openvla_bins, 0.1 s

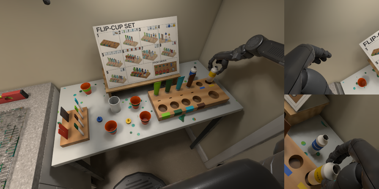R 409 -138 739, 0 63 78, -56 -64 52, 29, tips 15 23 125, 23 68 125, 6 67 126, -10 43 56, -22 42 51. L -262 -286 368, 0 64 77, 29 74 -61, 96, tips 15 12 123, 21 -106 124, 4 -106 125, -13 -107 122, -28 -104 102. Base. Head -17 50. Camera 616, 0 -63 -77

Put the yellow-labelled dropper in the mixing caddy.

128 128 128 128 128 128 37 128 128 128 128 128 128 128 128 128 128 128 128 128 128 128 128 128 128 128 128 128 255 128 128 128 128 128 128 128 128 128 128 128 128 128 128 128 128 128 128 128 128
